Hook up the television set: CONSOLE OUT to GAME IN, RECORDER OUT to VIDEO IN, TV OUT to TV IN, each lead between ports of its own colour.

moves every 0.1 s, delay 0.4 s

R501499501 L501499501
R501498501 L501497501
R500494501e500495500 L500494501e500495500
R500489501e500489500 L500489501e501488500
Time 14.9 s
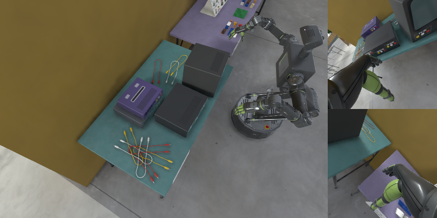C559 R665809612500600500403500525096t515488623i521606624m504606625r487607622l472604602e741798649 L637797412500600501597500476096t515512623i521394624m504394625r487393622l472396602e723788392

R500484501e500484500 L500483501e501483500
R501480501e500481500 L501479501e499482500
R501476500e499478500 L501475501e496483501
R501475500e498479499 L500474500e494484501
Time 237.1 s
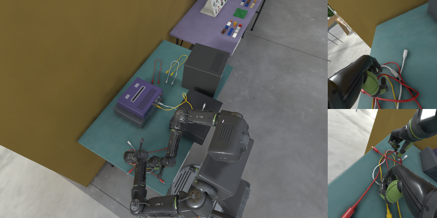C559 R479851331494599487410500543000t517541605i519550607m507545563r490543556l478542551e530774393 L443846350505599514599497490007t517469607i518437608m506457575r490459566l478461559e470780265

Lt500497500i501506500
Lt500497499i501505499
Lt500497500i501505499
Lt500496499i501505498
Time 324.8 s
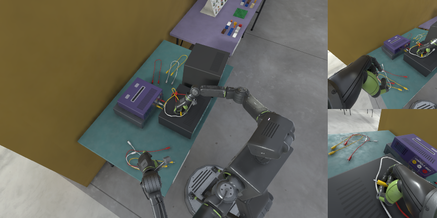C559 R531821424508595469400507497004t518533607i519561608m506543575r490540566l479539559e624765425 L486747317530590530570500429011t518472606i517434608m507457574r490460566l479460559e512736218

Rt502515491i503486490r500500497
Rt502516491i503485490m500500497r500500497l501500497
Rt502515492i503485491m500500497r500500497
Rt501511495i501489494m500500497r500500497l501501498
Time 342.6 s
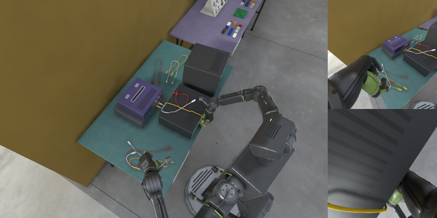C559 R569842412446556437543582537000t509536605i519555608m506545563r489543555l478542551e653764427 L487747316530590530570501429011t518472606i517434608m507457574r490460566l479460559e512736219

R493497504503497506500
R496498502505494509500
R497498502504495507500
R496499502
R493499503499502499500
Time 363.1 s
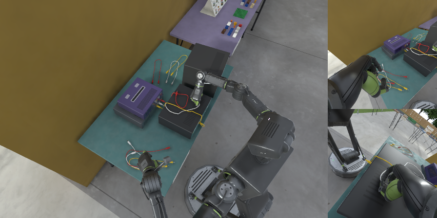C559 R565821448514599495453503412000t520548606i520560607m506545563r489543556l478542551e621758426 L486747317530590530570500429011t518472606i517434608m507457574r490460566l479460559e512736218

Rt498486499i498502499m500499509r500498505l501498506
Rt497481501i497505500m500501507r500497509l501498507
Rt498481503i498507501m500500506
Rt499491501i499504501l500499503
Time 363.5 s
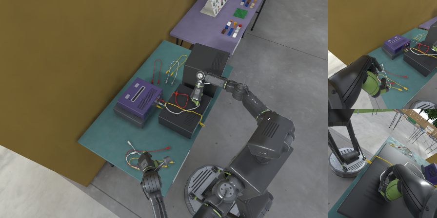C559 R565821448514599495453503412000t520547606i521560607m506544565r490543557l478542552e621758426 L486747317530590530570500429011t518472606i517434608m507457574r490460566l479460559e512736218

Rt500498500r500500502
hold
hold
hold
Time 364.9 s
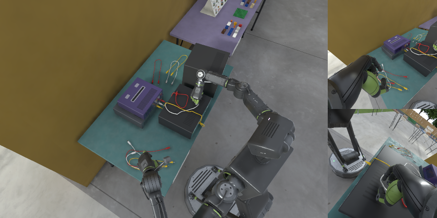C559 R565816448514599495453503412011t517528607i518565608m506544574r490540566l478539559e622755427 L486747317530590530570500429011t518472606i517434608m507457574r490460566l479460559e512736218

hold
R501499500
R501499500
R502494499500502500500
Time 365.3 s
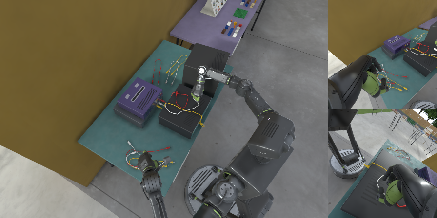C559 R565807447514599496453503412011t517528607i518565608m506544574r490540566l478539559e625750429 L486747317530590530570500429011t518472606i517434608m507457574r490460566l479460559e512736218

R502487499500507500500
R504481499500512500500
R505479498500516500500
R507481497499518500500
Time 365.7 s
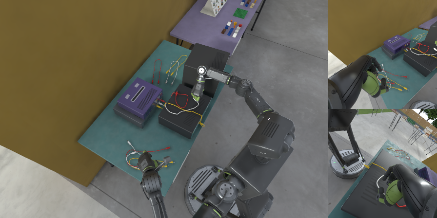C559 R565806447514599495452503412011t517528607i518565608m506544574r490540566l478539559e625750429 L486747317530590530570500429011t518472606i517434608m507457574r490460566l479460559e512736218

R507482497499518500500e526490505
R507483497499518500500
R506485497499518500500
R506486497499519500500
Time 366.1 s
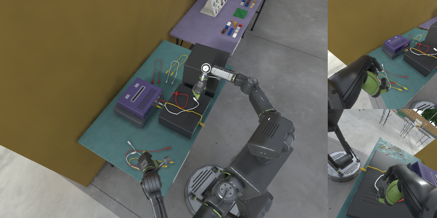C559 R567798446513599492434503425011t517528607i518565608m506544574r490540566l478539559e636747431 L486747317530590530570500429011t518472606i517434608m507457574r490460566l479460559e512736218

R506487497499519500500
R506489498499518500500
R505491498499518500500
R504492498499518500500
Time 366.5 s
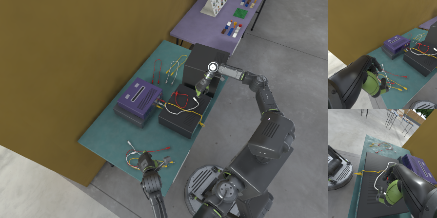C559 R569792445511599487417502444011t517528607i518565608m506544574r490540566l478539559e645744432 L486747317530590530570500429011t518472606i517434608m507457574r490460566l479460559e512736218

R504493498499518500500
R504494498499518500500
R503494498499519500500
R502494498500519500500e516492497
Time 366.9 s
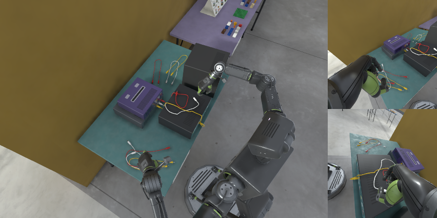C559 R571788444507598483404502472011t517528607i518565608m506544574r490540566l478539559e658742431 L486747317530590530570500429011t518472606i517434608m507457574r490460566l479460559e512736219

R502495498500518500500
R502496498499517500500
R502497498499517501500
R502497499499517501500
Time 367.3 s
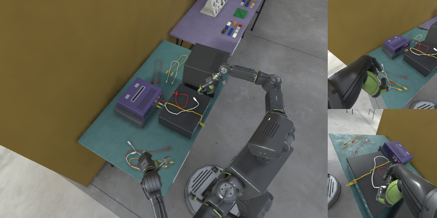C559 R571786443502598480400502497011t517528607i518565608m506544574r490540566l478539559e663741430 L486747317530590530570500429011t518472606i517434608m507457574r490460566l479460559e512736219

R502497499499516500500
R501497499500515500500
R501498499500515500500
R502498499499516501500
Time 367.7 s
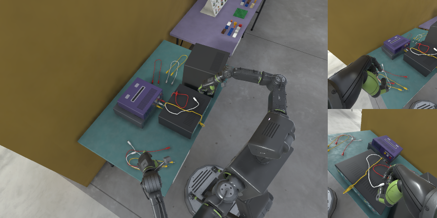C559 R571784443496598479403501523011t517528607i518565608m506544574r490540566l478539559e669739428 L486747317530590530570500429011t518472606i517434608m507457574r490460566l479460559e512736219

R501498499499516501500
R501498499500515500500
R501499499500515500500
R501499499500515501500
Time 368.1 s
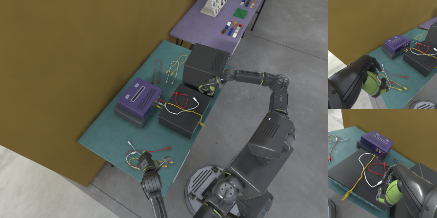C559 R572784443491597480412501548011t517528607i518565608m506544574r490540566l478539559e673738427 L486747317530590530570500429011t518472606i517434608m507457574r490460566l479460559e512736219

R501499498500515501500e498496500
R501499498499516500500
R500499499499517500500
R500499499500517501500
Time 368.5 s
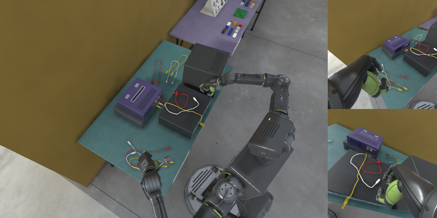C559 R571783443485597482426501567011t517528607i518565608m506544574r490540566l478539559e673738427 L486747317530590530570500429011t518472606i517434608m507457574r490460566l479460559e512736219

R500499499500517501500
R501500499500518501500
R500500499500518501500
R500501498500518500500
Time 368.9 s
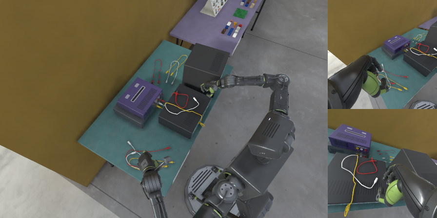C559 R571784442481597485442502582011t517528607i518565608m506544574r490540566l478539559e672737427 L486747317530590530570500429011t518472606i517434608m507457574r490460566l479460559e512736219

R500501499500518500500
R499501499500518501500e484498504
R499502499500519501500
R499503500500519501500
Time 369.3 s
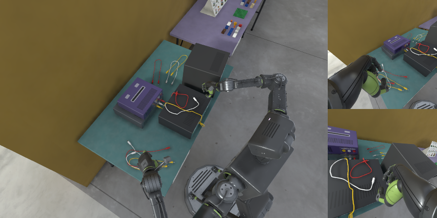C559 R571784442476597491466501594011t517528607i518565608m506544574r490540566l478539559e668737429 L486747317530590530570500429011t518472606i517434608m507457574r490460566l479460559e512736219

R498503500500518500500
R498503500501518500500
R498505501501518501500e478499502
R497507501500519501500
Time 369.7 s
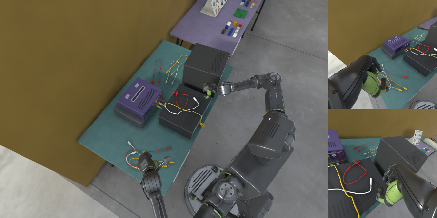C559 R570785443473596498498501600011t517528607i518565608m506544574r490540566l478539559e659737431 L486747317530590530570500429011t518472606i517434608m507457574r490460566l479460559e512736218

R496507501500519501500
R496509501501518500500
R495511502501518500500
R493514503501518501500
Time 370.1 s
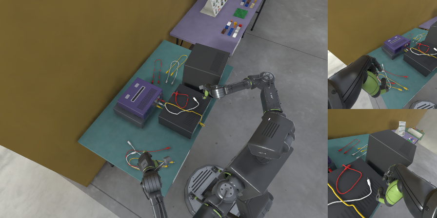C559 R568788443473596506526501597011t517528607i518565608m506544574r490540566l478539559e649737432 L486747317530590530570500429011t518472606i517434608m507457574r490460566l479460559e512736219

R493517504501518501500
R492519504501518501500
R491522504500518501500
R492525504500518500500e473512493
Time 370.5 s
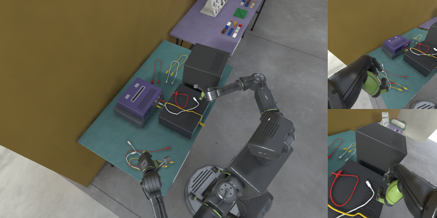C559 R565793445475596515552500586011t517528607i518565608m506544574r490540566l478539559e638741432 L486747317530590530570500429011t518472606i517434608m507457574r490460566l479460559e512736219

R493526503501517500500
R495525503501514501500
R498525502501511501500
R500518501501507500500
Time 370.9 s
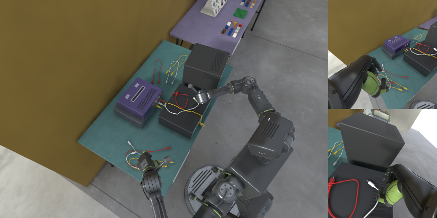C559 R561803447480596521573500568011t517528607i518565608m506544574r490540566l478539559e626747429 L486747317530590530570500429011t518472606i517434608m507457574r490460566l479460559e512736219

R501508500
hold
R501499500500500501500
hold
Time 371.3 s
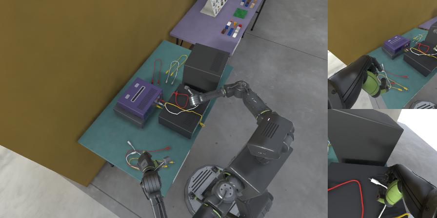C559 R559813448483595526583500555011t517528607i518565608m506544574r490540566l478539559e620752427 L486747317530590530570500429011t518472606i517434608m507457574r490460566l479460559e512736219

hold
R501500506
R501502511500501500500
R502505514
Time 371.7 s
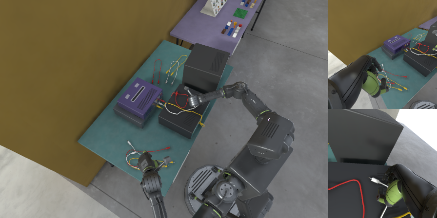C559 R559814448483595526584500554011t517528607i518565608m506544574r490540566l478539559e619754426 L486747317530590530570500429011t518472606i517434608m507457574r490460566l479460559e512736219

R501508514
R501509509
R501510503500500500500
R502508500
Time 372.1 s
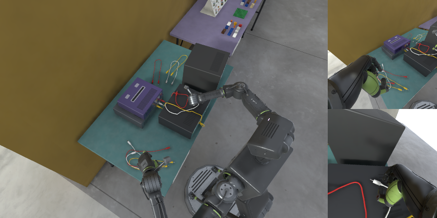C559 R559816452483595526585500553011t517528607i518565608m506544574r490540566l478539559e619754426 L486747317530590530570500429011t518472606i517434608m507457574r490460566l479460559e512736219

R502506500
R501504500
R501504500
hold
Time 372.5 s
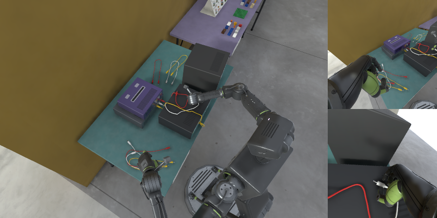C559 R559820454484595526585500553011t517528607i518565608m506544574r490540566l478539559e618756426 L486747317530590530570500429011t518472606i517434608m507457574r490460566l479460559e512736219

hold
hold
R501499499
R501498499t500505500i500495500
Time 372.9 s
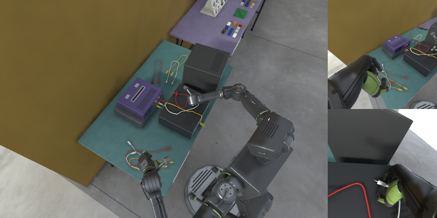C559 R559822454484595526585500553011t518529607i518565608m506544574r490540566l478539559e618757425 L486747317530590530570500429011t518472606i517434608m507457574r490460566l479460559e512736219

hold
Ri500495500
Rt500502500i501495500
Ri501495500
Rt500502500i500497500
Rt500501498i500497498
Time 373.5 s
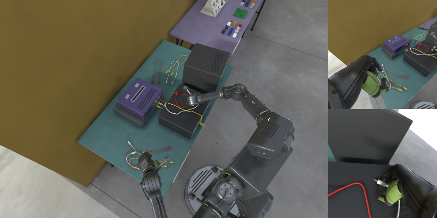C559 R559821454484595526585500553005t518533607i518561608m506544574r490540566l478539559e618757425 L486747317530590530570500429011t518472606i517434608m507457574r490460566l479460559e512736219

Rt501508494i502491494m500500498r500500497l501501498
Rt502515491i503486491m500500497
Rt502516491i503485491m500500497r500500497l501500497
Rt502517491i503484490m500500497r500500497l501500498
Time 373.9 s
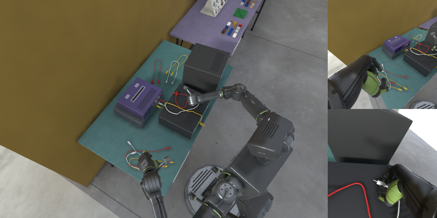C559 R559821454484595526585500553002t517534607i518558608m506544574r490540566l478539559e618757425 L486747317530590530570500429011t518472606i517434608m507457574r490460566l479460559e512736219

Rm500500497l501500498
R502500500i503484490m500500497r500500497l500500498
Rm500500497l500500498
R501500500m500500497r500501497l500500498
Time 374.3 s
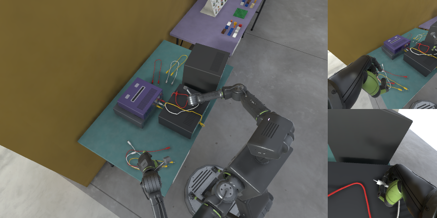C559 R559821454484595526585500553000t518535605i519557607m506544570r490540563l479539556e618757425 L486747317530590530570500429011t518472606i517434608m507457574r490460566l479460559e512736219

hold
R501501500i503483489m500500497r500501498l500501498
hold
hold
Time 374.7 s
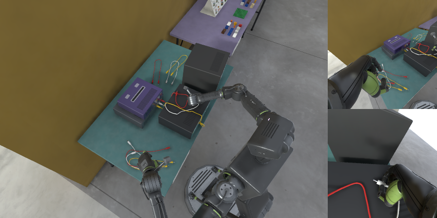C559 R559822454484595526585500553000t518535606i519557608m506544566r490540559l479540554e618757425 L486747317530590530570500429011t518472606i517434608m507457574r490460566l479460559e512736219

R502498500m500501499r500501499l500501499
R502495500
R501491500
R501489500r500501499e499492501
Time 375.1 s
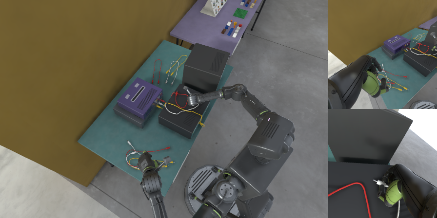C559 R559822454484595526585500553000t518535606i519556608m506544563r490541558l478541552e618757425 L486747317530590530570500429011t518472606i517434608m507457574r490460566l479460559e512736219

R501492500
hold
hold
hold
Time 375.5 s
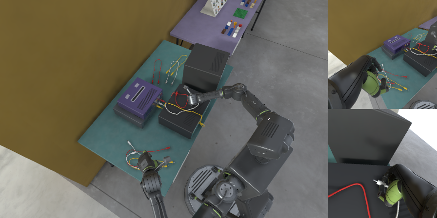C559 R559819454484595526585500553000t518535606i519556608m506545563r490542557l478541551e618756426 L486747317530590530570500429011t518472606i517434608m507457574r490460566l479460559e512736219

R504492499498497503500
R507486497496493506500
R510482495494490508500
R511481492492488509500
R512481490491487510500
